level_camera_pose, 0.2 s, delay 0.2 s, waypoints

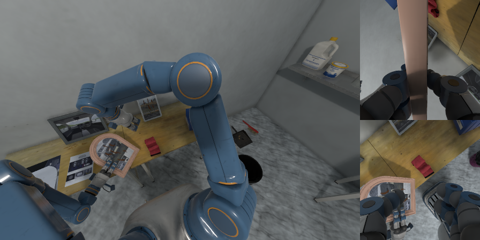R -243 432 352, 6 94 34, 96 4 -27, 45, tips 0 -34 116, 15 33 117, -15 33 117. L -381 660 247, 25 10 96, -64 76 9, 0, tips 0 14 116, 15 -8 120, -16 -8 120. Camera 838, 0 76 65, 100 0 0
R439608338506594534596504473045t500500500i500500500m500500500 L405665312525510596436576509000t500500500i500500500m500500500

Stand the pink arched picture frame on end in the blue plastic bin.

Ri500501500m500501500 L415663317534507594420555525000t500482488i500516491m500515491
